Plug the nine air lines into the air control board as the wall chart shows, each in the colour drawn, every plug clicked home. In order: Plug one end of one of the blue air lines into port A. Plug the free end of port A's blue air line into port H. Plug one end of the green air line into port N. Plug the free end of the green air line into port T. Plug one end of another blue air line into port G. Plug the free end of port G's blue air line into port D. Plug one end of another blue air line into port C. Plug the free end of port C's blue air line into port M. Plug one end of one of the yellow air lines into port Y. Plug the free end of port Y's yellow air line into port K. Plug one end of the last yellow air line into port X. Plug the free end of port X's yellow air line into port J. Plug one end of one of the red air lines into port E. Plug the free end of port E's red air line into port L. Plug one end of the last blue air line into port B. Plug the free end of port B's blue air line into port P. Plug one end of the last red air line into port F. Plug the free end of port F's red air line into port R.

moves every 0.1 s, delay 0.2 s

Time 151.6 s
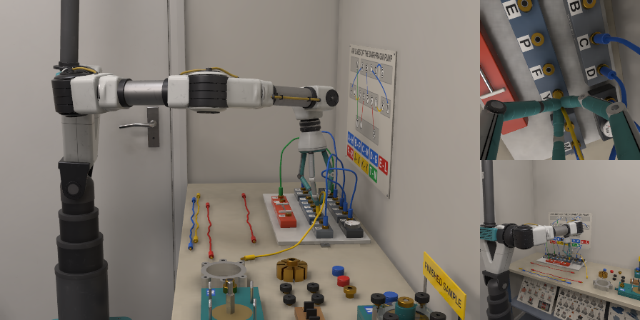C512 R556624693511599489570484430000t500495696i506503699m493502699e480539644

R482481515500507501500t500497501i505503501m496503501
R478474515500513502500i501501501
R478466512500523504500i499499501m501499500
R478462507499530504500i499499500
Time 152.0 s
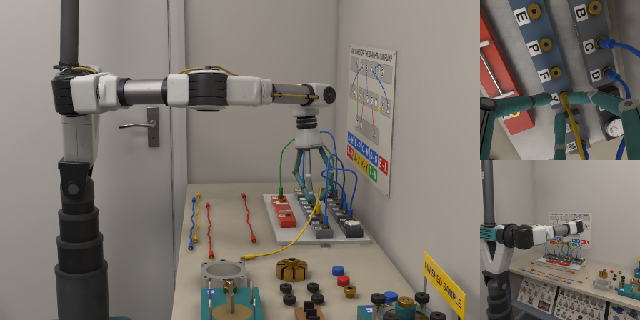C512 R552620697510599489567485428024t500482700i516509699m484509700e480537644

R478462500499535505500
R477465493498538505500
R476470486496539505500e497486498
R474476481495539504500e495487492
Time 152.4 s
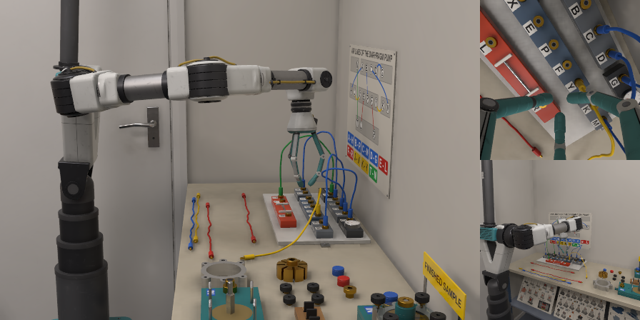C512 R545608698502599486539487409022t500482700i515508700m485509700e480531645

R472482476494539504500
R471487471493539504500
R472491468492539504500
R474496466490538503500
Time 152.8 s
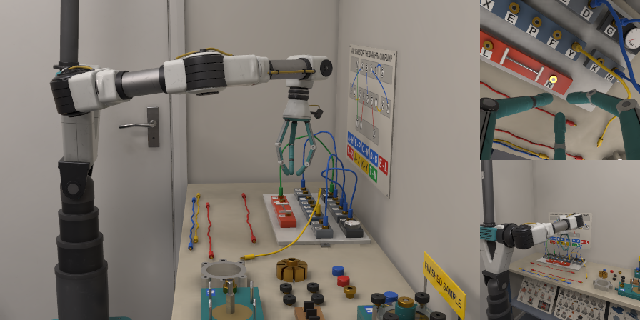C512 R535601691490598483496483402022t500482700i515508700m485509700e477527641

R478501464489538503500
R482504463488537502500
R486509461487537502500e496502489
R489512461486537502500e496497493
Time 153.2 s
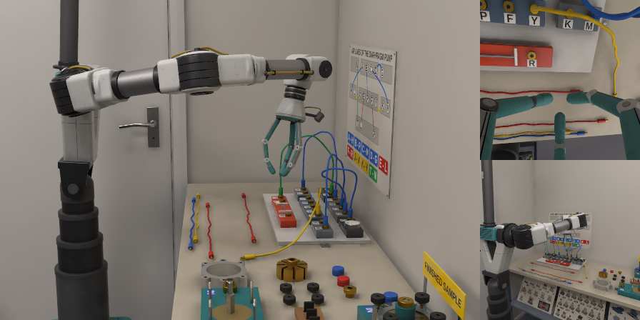C512 R527599679478595480454472416022t500482700i515508700m485509700e474527634

R491515459485537502500
R494516459484536501500
R494519458483535500500
R496520459481535500500
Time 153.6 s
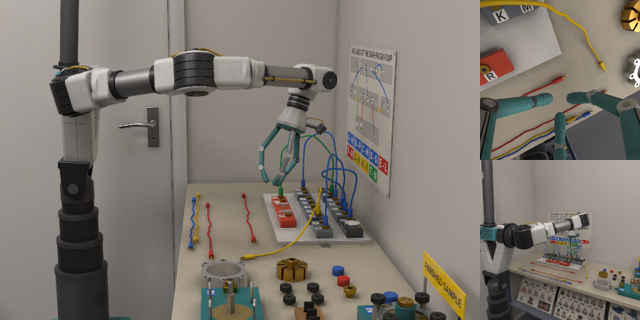C512 R522604665466591477425459448022t500482700i515508700m485509700e473527631

R495522460480534500500
R495524462479534500500
R496526464479533499500
R496528466478532499500
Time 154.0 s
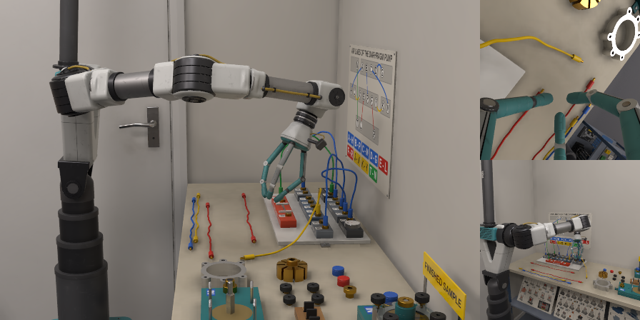C512 R520611650456586474413452492022t500482700i515508700m485509700e473532631

R496530469478530499500
R497532474478528499500
R497529478480524499500
R497524483483519498500
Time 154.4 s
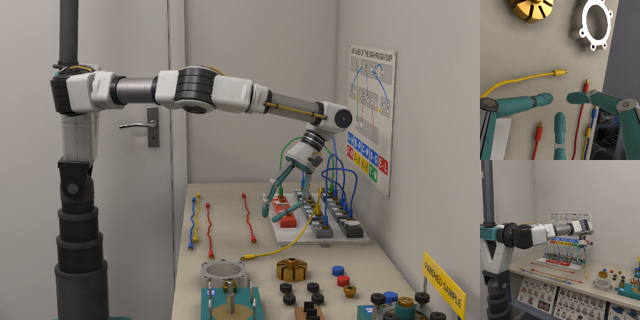C512 R519620639446579472418456536022t500482700i515508700m485509700e476540634

R497514489489512499500
hold
hold
R498499501499500499500
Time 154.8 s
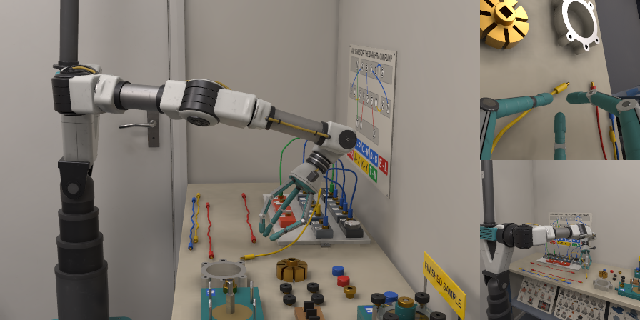C512 R518628633440574471428466560022t500482700i515508700m485509700e477546637

hold
hold
hold
R490507497500504500500
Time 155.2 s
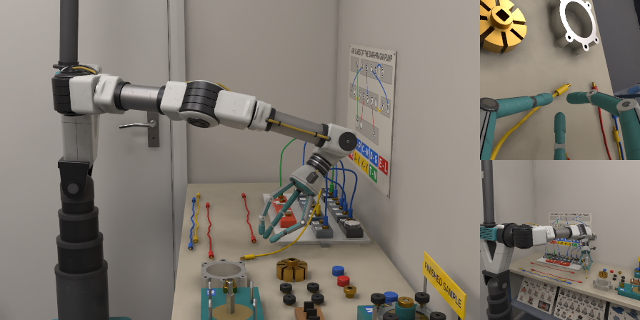C512 R518628632440574470428467561022t500482700i515508700m485509700e477545637

R482515492500507500500
R477523489500509500500
R478526489501509500500
R484525493
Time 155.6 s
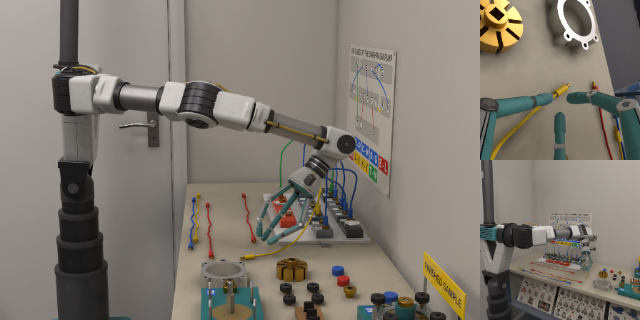C512 R515632631439574473431467564022t500482700i515508700m485509700e475547633

R489521497
R494512500
R497506501
R497505501500500500500
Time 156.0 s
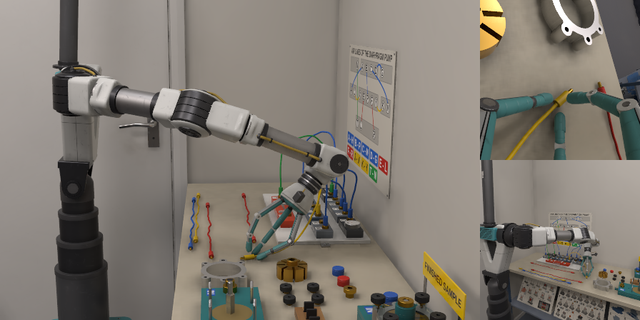C512 R510639629437574477435466568020t500485699i515508700m486509699e474551630

Rt500497501
Rt500496502
Rt500495502m497499501
Rt500506502i496498500m509492501
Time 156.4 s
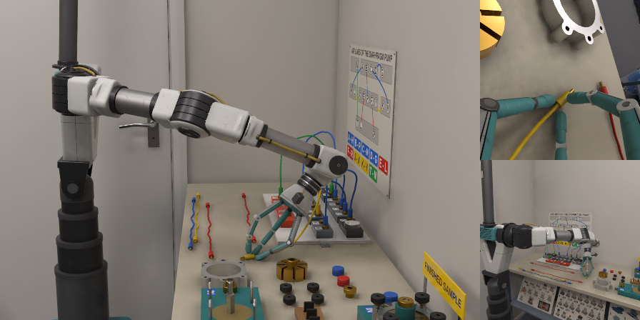C512 R510639629438575477435467569019t500486698i515508700m487509699e474551630

Rt500507503m506492502
Rt500507503m506491502
Rm505490500
Rt500498501m504489498
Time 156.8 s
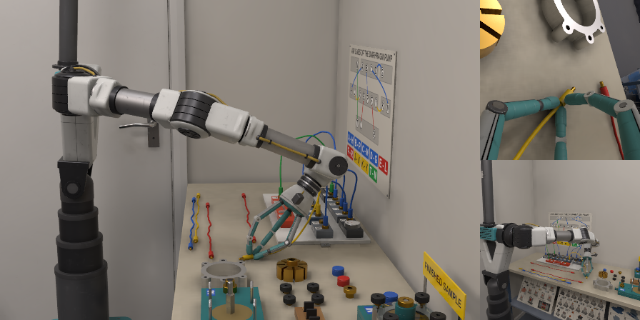C512 R510640629438575477435467569006t500493701i512506700m493505701e474551630

Rt500494499m502490495
hold
hold
Rt500497501m499501500
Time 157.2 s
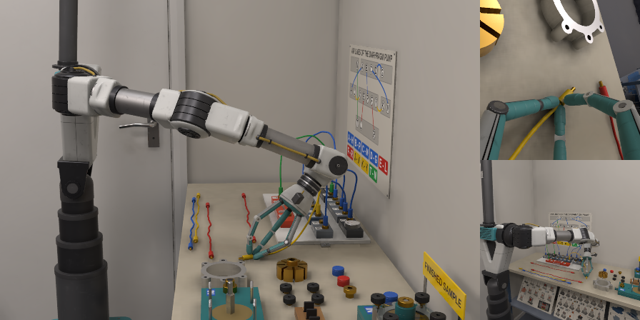C512 R510640629437574477435467569006t500491699i511506700m494503700e474551630

Rt500495501i500501500m498503500
Rt500493502m497503500
Rt500490503m497501500
Rt500488504i500499500m497499500
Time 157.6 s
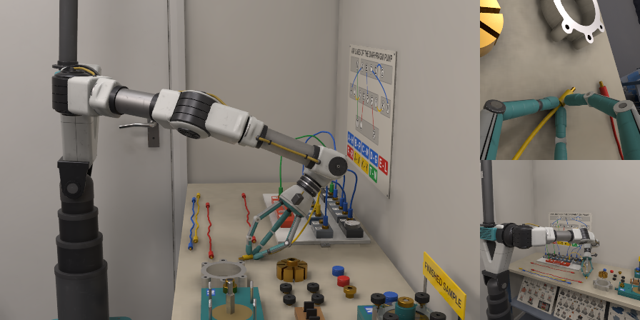C512 R510640629437574477435466569008t500492698i512507700m492506699e474551630

Rt500485505m498496500
hold
Rt500503501i496497500m503497501
Rt500504500m504498500
